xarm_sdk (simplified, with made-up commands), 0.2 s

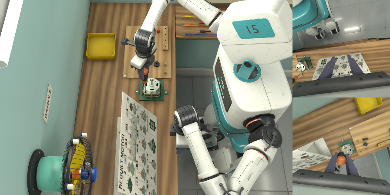R 425 -193 223, 0 0 -100, -65 -76 0, 31. L 339 177 283, 0 0 -100, 16 99 0, 51. Base. Camera 526 628 1578, -6 -46 -89, -99 14 -1
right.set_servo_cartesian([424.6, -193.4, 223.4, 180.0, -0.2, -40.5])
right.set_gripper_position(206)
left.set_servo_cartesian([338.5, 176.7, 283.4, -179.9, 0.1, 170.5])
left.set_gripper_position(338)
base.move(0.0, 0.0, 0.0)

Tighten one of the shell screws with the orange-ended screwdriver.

right.set_servo_cartesian([423.0, -194.4, 221.4, 180.0, -0.2, -69.0])
right.set_gripper_position(145)
left.set_servo_cartesian([338.9, 176.6, 283.1, -179.9, 0.0, 170.5])
base.move(-0.1, 0.0, 0.0)
